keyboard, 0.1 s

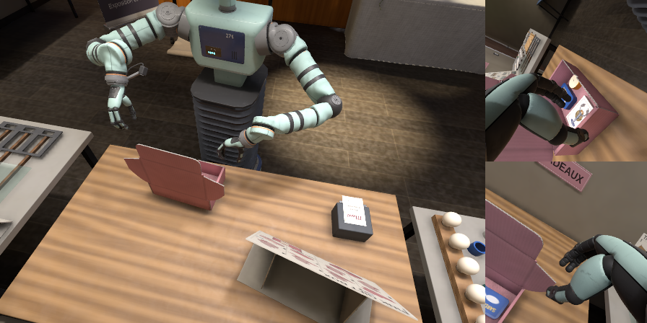R -347 577 615, 23 97 -12, -32 -4 -95, 34, tips 13 16 105, 18 62 105, 4 63 105. L -17 747 615, -9 98 -15, 96 5 -29, 46, tips 13 -10 105, 18 -69 105, 4 -69 105. Base. Camera 1689, 3 78 62, 100 -4 0

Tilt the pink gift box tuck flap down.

R> d13 r3 s10 L> d6 r1 s19 k2 e3 j1
